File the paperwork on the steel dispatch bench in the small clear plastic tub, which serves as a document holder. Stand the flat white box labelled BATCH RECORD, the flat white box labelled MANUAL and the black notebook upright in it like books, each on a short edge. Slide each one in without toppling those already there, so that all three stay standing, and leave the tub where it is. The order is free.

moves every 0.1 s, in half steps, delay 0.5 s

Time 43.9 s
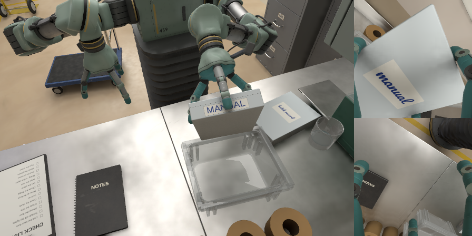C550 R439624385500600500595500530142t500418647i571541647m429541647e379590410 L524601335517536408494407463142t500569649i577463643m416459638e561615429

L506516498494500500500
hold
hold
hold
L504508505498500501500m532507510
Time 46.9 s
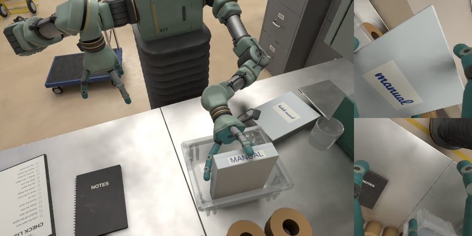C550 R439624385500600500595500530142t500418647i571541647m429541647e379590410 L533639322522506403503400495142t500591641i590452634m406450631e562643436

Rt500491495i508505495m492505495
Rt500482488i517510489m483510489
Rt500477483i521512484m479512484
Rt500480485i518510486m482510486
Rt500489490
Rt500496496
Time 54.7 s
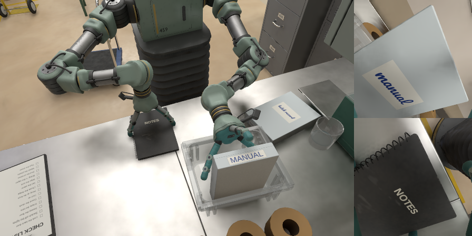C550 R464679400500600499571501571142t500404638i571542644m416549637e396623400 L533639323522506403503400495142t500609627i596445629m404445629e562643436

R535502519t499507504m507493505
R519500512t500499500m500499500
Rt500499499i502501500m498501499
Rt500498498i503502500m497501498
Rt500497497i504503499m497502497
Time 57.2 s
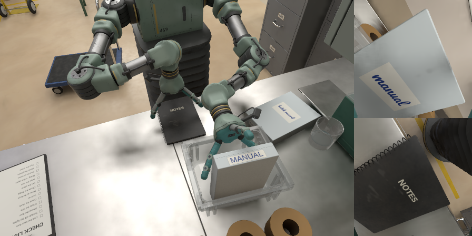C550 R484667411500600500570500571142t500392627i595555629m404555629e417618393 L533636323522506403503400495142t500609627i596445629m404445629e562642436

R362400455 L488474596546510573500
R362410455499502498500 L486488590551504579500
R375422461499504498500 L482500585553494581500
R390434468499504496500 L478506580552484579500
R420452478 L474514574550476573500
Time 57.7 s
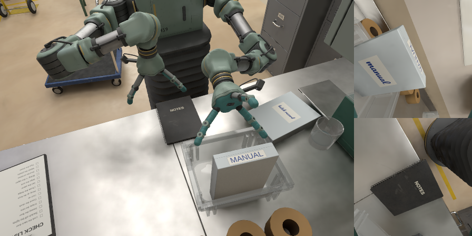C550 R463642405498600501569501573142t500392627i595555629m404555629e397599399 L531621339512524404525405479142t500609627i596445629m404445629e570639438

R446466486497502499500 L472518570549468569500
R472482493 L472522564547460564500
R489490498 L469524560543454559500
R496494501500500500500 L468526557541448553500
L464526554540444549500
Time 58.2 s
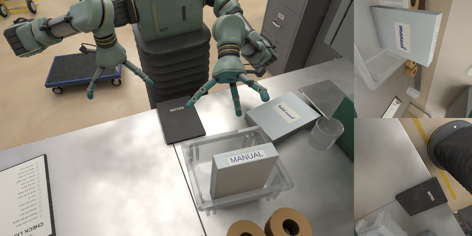C550 R439627397500600501570500571142t500392627i595555629m404555629e375591413 L526622356493556417569443456142t500609627i596445629m404445629e569638436

L464528554539440547500
R501498504 L462528554538436546500
L462530554539432541500
L461530555538428539500
L461532557538424535500
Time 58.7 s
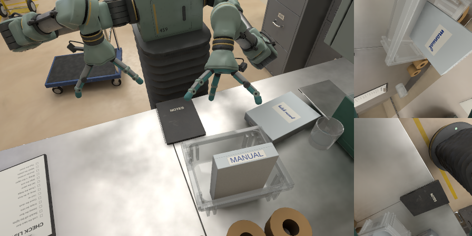C550 R435625396500600500570500571142t500392627i595555629m404555629e372590416 L520628367490574434595487471142t500609627i596445629m404445629e568632434

L458532558538422533500e492434490
L458532560536418529500e483434487
L454534562536416527500e472440487
L455534563537412525500e472442489
L453534564536410523500
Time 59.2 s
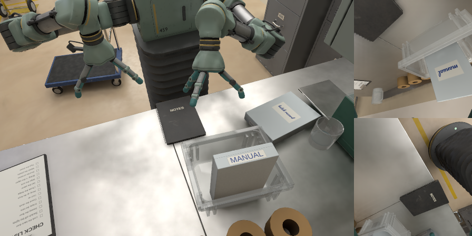C550 R435625396500600500570500571142t500392627i595555629m404555629e372590416 L512635378493587451597517516142t500609627i596445629m404445629e570618433

L451536565537410520500
L451538565536408517500
L449542564537408514500e455466489
L446544562536406510500e455480489
L444552561535406508500e450496486
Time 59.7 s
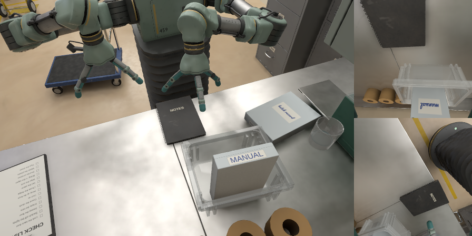C550 R435625396500600500570500571142t500392627i595555629m404555629e372590415 L503642390499596471568522570142t500609627i596445629m404445629e566605431

L445560559534410507500
L454576549529424504500
L467586538522444502500
L481578524513466501500
L492560514
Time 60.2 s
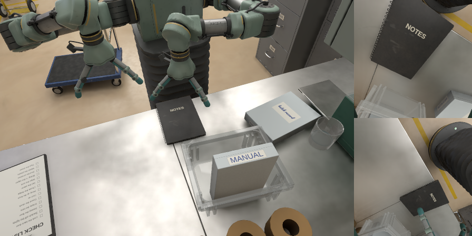C550 R435625396500600500570500571142t500392627i595555629m404555629e372590415 L492651403500600496511504599142t500609627i596445629m404445629e558598429

L498534505
L500516504501500502500
L501504502
hold
hold
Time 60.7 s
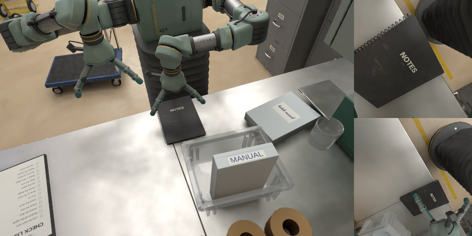C550 R435625396500600500570500571142t500392627i595555629m404555629e372590415 L486666410498599511474489596142t500609627i596445629m404445629e553604427

hold
hold
hold
R503496503
hold
hold
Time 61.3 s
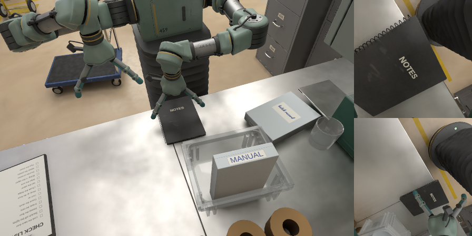C550 R435625396500600500570500571142t500392627i595555629m404555629e372590415 L485668410497599511474488596142t500609627i596445629m404445629e553606427

hold
L501508504e495520498
L501520502
L499538503
L501546502
L501548504
L501542504
L501534504
L501524502t500496503i496502503m504502503
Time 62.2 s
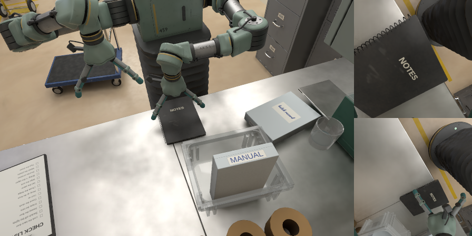C550 R435625396500600500570500571142t500392627i595555629m404555629e372590415 L485671410497599511474488596142t500609627i596445629m404445629e553609427

Lt500498502
Lt500497502i497502502
L501498504t500495504i495503503m505503503
Lt500492507i491505506m509505506
L501496504t500495504i495503503m506503504
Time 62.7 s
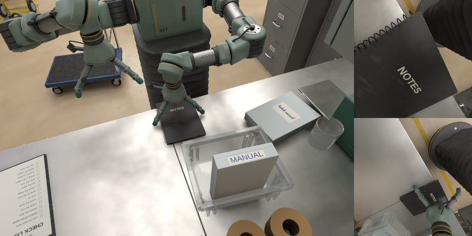C550 R435625396500600500570500571142t500392627i595555629m404555629e372590415 L485679410497599511474488596142t500608628i595445629m405445629e553616427

Lt500495504i492504506m508504506
L501498504t500495504i491505507m509505507
Lt500491507m511506509
L502498506t500489508i490505508m510505508
L500498506t500488507m508504506
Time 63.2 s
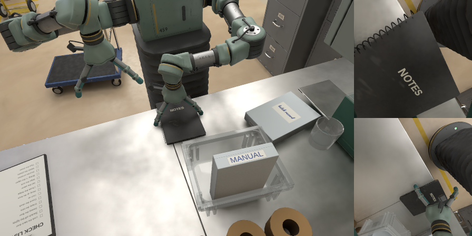C550 R435625396500600500570500571142t500392627i595555629m404555629e372590415 L485679409497599510474490596142t500600635i590449633m410449633e553616427

L500498506t500499500i501498498m497498497
Lt500501499i497501501m501500500
L502498506t500498500i492504505m507503504
L501496504t500490503i485509508m514508508
L501492504i485509508
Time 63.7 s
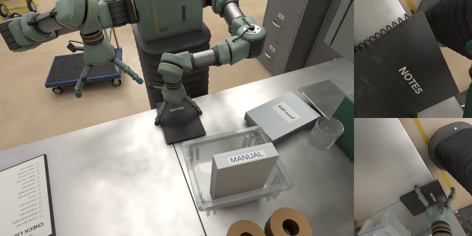C550 R435625396500600500570500571142t500392627i595555629m404555629e372590415 L485679409497599510474490596142t500588643i587450636m413450636e553615427

L501488504t500489504i482510509m517510508
L501482504
L501476504
L501468504t500498501
L501462502i483504507
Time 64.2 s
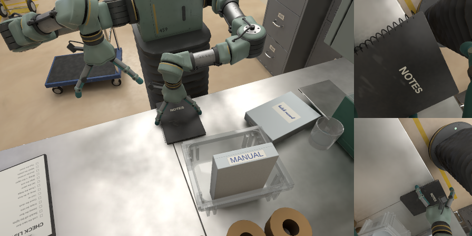C550 R435625396500600500570500571142t500392627i595555629m404555629e372590415 L485678409497599510474489596142t500581645i584453637m415453637e553615427

L501460502e497478499
L501460502e496478500
L501470502e497488499
hold
L501490504
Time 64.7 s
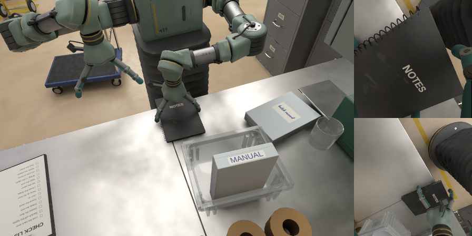C550 R435625396500600500570500571142t500392627i595555629m404555629e372590415 L485675410497599511474488596142t500574648i584457638m416458638e553611427

hold
hold
hold
hold
hold
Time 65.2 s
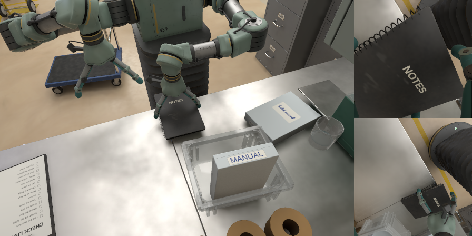C550 R435625396500600500570500571142t500392627i595555629m404555629e372589415 L485670410497599512474488596142t500573648i584458638m416458638e553609427

hold
hold
hold
hold
hold
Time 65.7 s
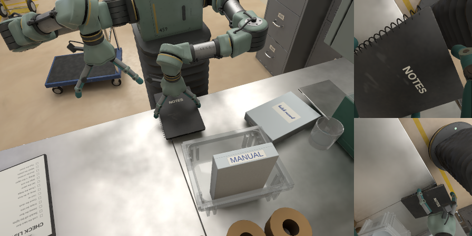C550 R435625396500600500570500571142t500392627i595555629m404555629e372589415 L485670410497599512474488596142t500573648i584458638m416458638e553609427

hold
hold
hold
hold
hold
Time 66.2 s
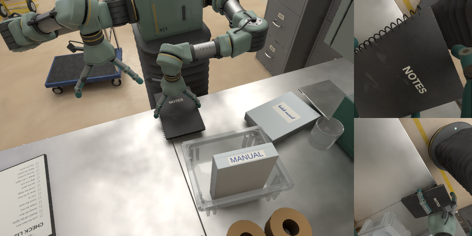C550 R435625396500600500570500571142t500392627i595555629m404555629e372589415 L485670410497599512474488596142t500573648i584458638m416458638e553609427

hold
hold
hold
hold
hold
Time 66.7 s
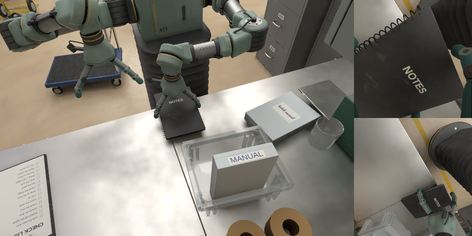C550 R435625396500600500570500571142t500392627i595555629m404555629e372589415 L485670410497599512474488596142t500573648i584458638m416458638e553609427

hold
L504492499495506498500t500498500i482504507m517504507
L507486495489510493500t500490502i472510510m527509510
L514478486479520489500t500486503i467513511m533512511
L520468478470530483500t500487502i466513510
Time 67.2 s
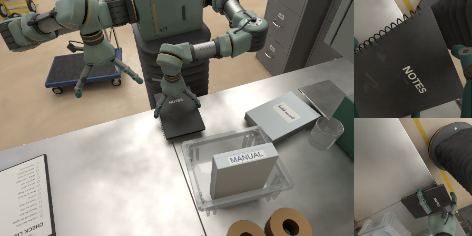C550 R435625396500600500570500571142t500392627i595555629m404555629e372589415 L485670410497599512474488596142t500573648i584458638m416458638e553609427

L528454466460544478500i466511510m534511510
L533442458451554471500i465511510
L539434449444562465500e500456504
L541430444442566459500e504466505
L542430440445568456500i465510510
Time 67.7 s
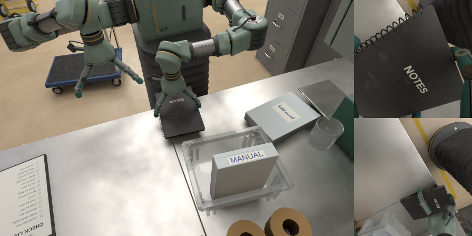C550 R435625396500600500570500571142t500392627i595555629m404555629e372589415 L487668407502600503482497598142t500566650i583461639m416460638e553606427

L540426436449568453500
L542426434453568447500
L542424434456566444500m533510510
L542422435459562441500
L541420438464560437500e530516506
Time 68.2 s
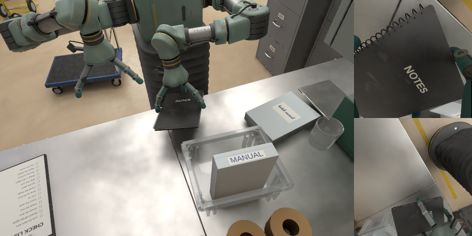C550 R435625396500600500570500571142t500392627i595555629m404555629e372590415 L494656396518592465525530592142t500567649i583461639m416460638e553597428

L542420440469556433500
L540420441474552431500
L539418443477548427500i465509510
L538418446481544426500
L539418449485540425500
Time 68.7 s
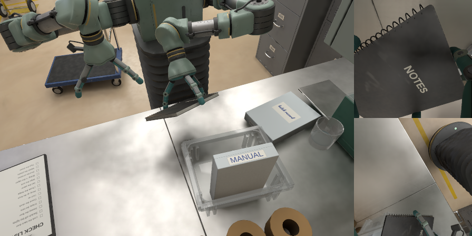C550 R435625396500600500570500571142t500392627i595555629m404555629e372590415 L503642382525568431573533559142t500567649i583461639m416460639e558595429

L537418450489536423500
L538420452492534422500
L535422451496532419500
L537426450499530417500i464509510
L537426450501528416500
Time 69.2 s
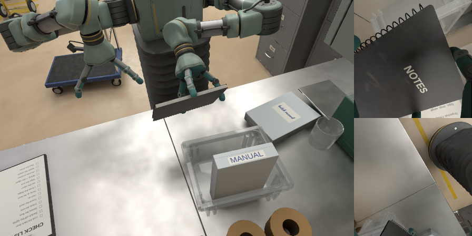C550 R435625396500600500570500571142t500392627i595555629m404555629e372590415 L510626369526544414596497528142t500566649i583461639m416460639e564596431

L536432448503526416500
L538438448505524415500m534510510
L537446444507522414500
L538456441509522414500i464509510
L538476437509522414500e498466511
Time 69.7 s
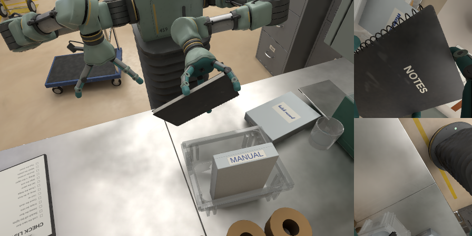C550 R435625396500600500570500571142t500392627i595555629m404555629e372590415 L517611358526527407584446508142t500566649i583461639m416460638e568589434

L540496434510520417500
L535522438510516428500i464509510m534509510
L529540447509512443500
L520544461506508464500
L513538476503506480500
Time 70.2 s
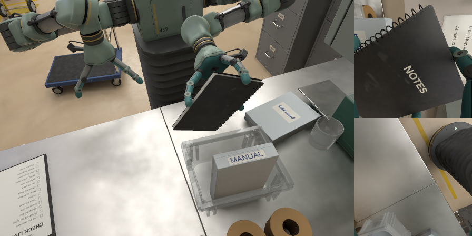C550 R435625396500600500570500571142t500392627i595555629m404555629e372590415 L524602346524517404541409494142t500566649i583460639m416460638e570580438

L507524489
hold
hold
hold
hold
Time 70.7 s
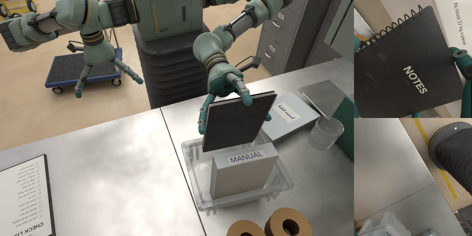C550 R435625396500600500570500571142t500392627i595555629m404555629e372590415 L529608335521513403504401487142t500565650i583460639m416459638e569581437

hold
L501498497496500500500i464509510
L504502492491500499500
L505506485487498499500
L507510485487498499500t500493501m535509511
L507528489
L505546496493500498500
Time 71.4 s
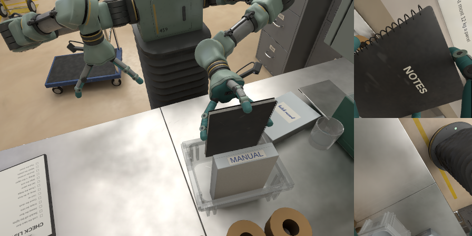C550 R435625396500600500570500571142t500392627i595555629m404555629e372590415 L529610334521513403502401488142t500565650i582460639m416459638e569583436

L501572502
L501584504m536509511e492562484
L501590504e490564484
L501588504e489560487
L500580504
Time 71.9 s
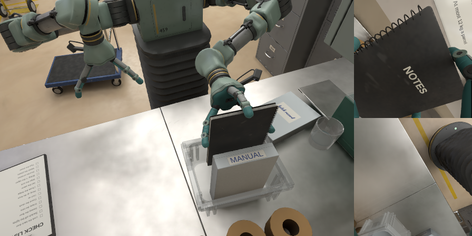C550 R435625396500600500570500571142t500392627i595555629m404555629e372590415 L530614331522506403502400494142t500565650i582459639m416459638e568589434

L500572504m536509511
L501556504
L501542504
L501530504
L501520504t500495501i476511509m525511510
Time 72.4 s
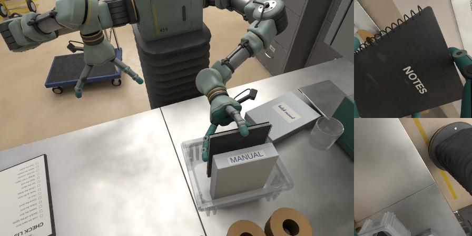C550 R435625396500600500570500571142t500392627i595555629m404555629e372590415 L530632331522505402501400495142t500565650i582459639m416459638e567601431

L501512504t500498500i491502504m509502504
L501502504t500501500i501499499m499499499
L501496504t500502501i501498499m498498499
Lt500503501i502498498m497498498
L501496504t500504500i503498498m497497498
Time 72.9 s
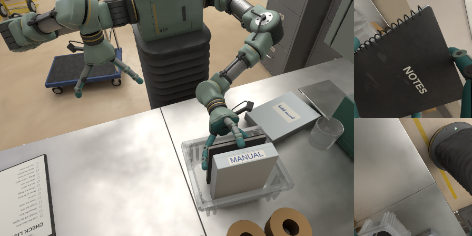C550 R435625396500600500570500571142t500392627i595555629m404555629e372590415 L530641331522505402501400495142t500565650i582459639m416459638e566608431

Lt500526488i511490492m491490493
Lt500537479i511488491m492489493
Lt500533480i507490494
Lt500519486
Li500499500m500498499
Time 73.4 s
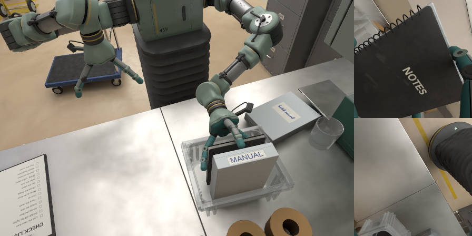C550 R435625396500600500570500571142t500392627i595555629m404555629e372590415 L530642331522505402501400496142t500569650i586457636m412457636e566608431

Lt500503497
L501490502
L502478499
L500456511
L496428529e514452508
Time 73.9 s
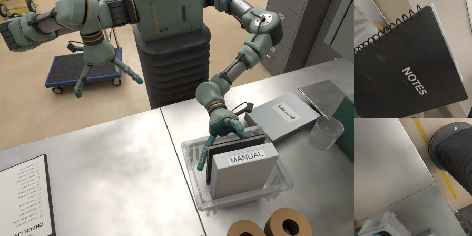C550 R435625396500600500570500571142t500392627i595555629m404555629e372590415 L530642331522505402501400495142t500607628i596445629m404446629e566608431

L490412559502492499500e514444510
L482412585504480494500e502448506
L480428601515466488500e480462497
L483446604526456484500
L490460600542456480500
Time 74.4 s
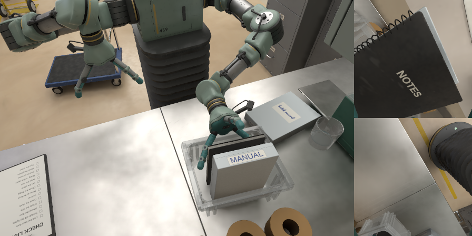C550 R435625396500600500570500571142t500392627i595555629m404555629e372590415 L530637332522505402501400495142t500608627i596445629m405446629e567605431

L498474592556460479500i500499500
L508482586571470478500
L518486583580480481500i499500500
L528492581587490483500
L535496579593502487500
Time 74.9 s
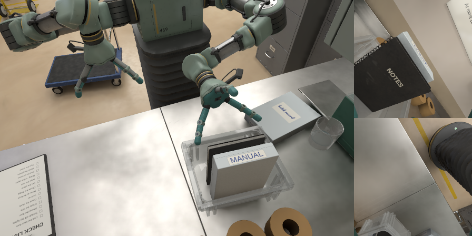C550 R435625396500600500570500571142t500392627i595555629m404555629e372590415 L528624349541513410496401484142t500608627i596445629m405445629e565596431

L545502575595512491500
L553508568596522494500
L559514561592532500500
L563520556589542504500
L569526549582550508500e573550520
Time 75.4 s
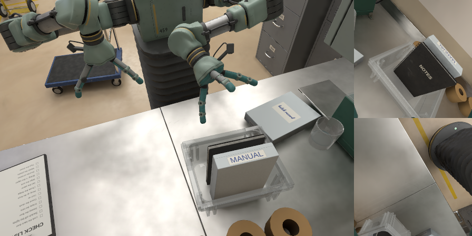C550 R435625396500600500570500571142t500392627i595555629m404555629e372590415 L531622365556548432488424436142t500608627i595445629m405445629e562584433

L574534545576556510500
L578542539571560514500
L583550533566564516500
L585558528559568521500
L590568524551570524500e559586527
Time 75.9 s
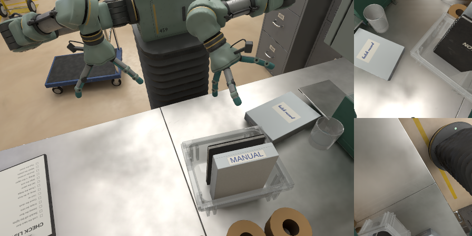C550 R435625396500600500570500571142t500392627i595555629m404555629e372590415 L542626378545581462469474408142t500608627i595445629m405445629e574583439

L592582517546568528500e551594528
L595598508538564529500
L583610499531552525500
L565614491520536518500
L541600491512520510500
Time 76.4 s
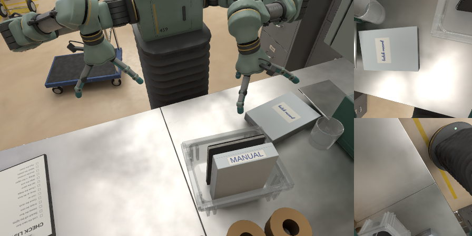C550 R435625396500600500570500571142t500392627i595555629m404555629e372590415 L557637384524596487433506426142t500608627i595445629m405445629e588598444

L521578494
L506548500
L501524502
hold
hold
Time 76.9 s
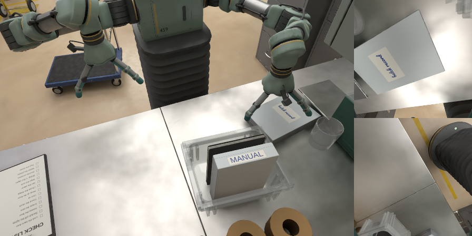C550 R436625396500600500570500571142t500392627i595555629m404555629e372590415 L572658384506600502412507453142t500608627i595445629m405445629e593617447

hold
hold
hold
hold
hold
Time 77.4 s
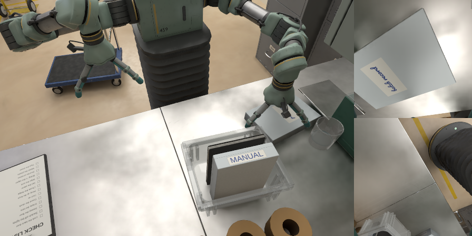C550 R436625396500600500570500571142t500392627i595555629m404555629e372590415 L573665384506600503411507454142t500608627i595445629m405445629e592622447

L500496504
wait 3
L501508502
L501522502498500501500
L499538503
L499548503t500495505i496502503m504502503
L501546502t500487511i488507508m512506508
L501538502i489507508m512506508
L501526504t500487510i489506508m511506508
L501516504t500488508i490506508m510506508
